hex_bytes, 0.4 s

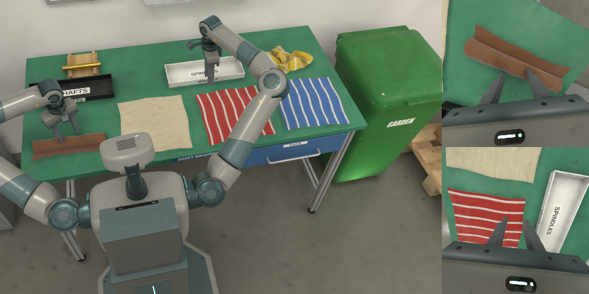R 8 1205 1279, 0 100 0, -24 0 97, 43. L -546 1296 1019, -2 100 5, -71 2 -70, 60. Base. Camera 2195, 4 80 60, 100 -5 0

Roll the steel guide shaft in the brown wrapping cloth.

800800800800800800AAF8808468027F081C7FF87A800800800
